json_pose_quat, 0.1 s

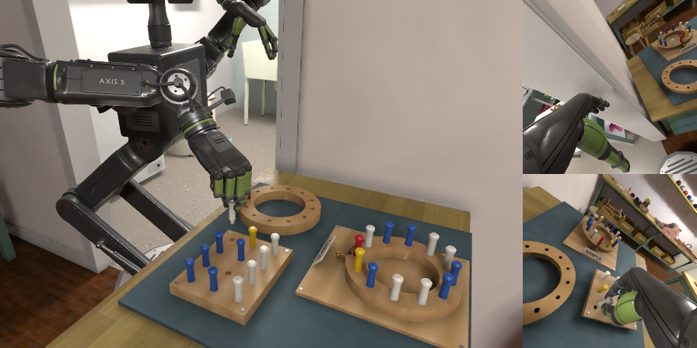R 395 -462 105, 0 0 -100, 91 -41 0, 0, tips 15 36 124, 17 58 125, 7 44 69, -10 40 61, -21 40 55. L 295 -5 309, 0 0 -100, -100 0 0, 96, tips 15 12 123, 21 -106 124, 4 -106 125, -13 -107 122, -28 -104 102. Camera 600 -1012 441, -24 87 -43, 96 26 0
{"right": {"position": [0.395, -0.462, 0.105], "rotation": [0.001, -0.841, -0.541, 0.002], "gripper": 0.000, "thumb": [0.015, 0.036, 0.124], "index": [0.017, 0.058, 0.125], "middle": [0.007, 0.044, 0.069], "ring": [-0.010, 0.040, 0.061], "little": [-0.021, 0.040, 0.055]}, "left": {"position": [0.295, -0.005, 0.309], "rotation": [0.000, 0.707, -0.707, -0.001], "gripper": 0.096, "thumb": [0.015, 0.012, 0.123], "index": [0.021, -0.106, 0.124], "middle": [0.004, -0.106, 0.125], "ring": [-0.013, -0.107, 0.122], "little": [-0.028, -0.104, 0.102]}}

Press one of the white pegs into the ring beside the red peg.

{"right": {"position": [0.395, -0.425, 0.128], "rotation": [-0.001, -0.831, -0.556, -0.002], "thumb": [0.016, 0.044, 0.121], "index": [0.018, 0.050, 0.123], "middle": [0.007, 0.044, 0.067], "ring": [-0.010, 0.040, 0.059], "little": [-0.021, 0.040, 0.054]}, "left": {"rotation": [0.001, 0.707, -0.707, -0.001]}}
